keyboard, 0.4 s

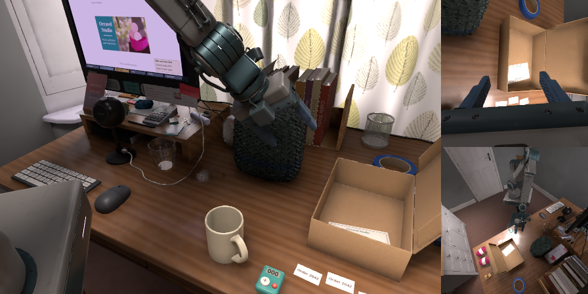R 129 277 508, 62 77 13, 77 -56 -32, 80. Camera 524, -2 52 86, 100 4 0

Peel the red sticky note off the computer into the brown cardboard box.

> a61 r12 w55 i11 q11 l1 x8
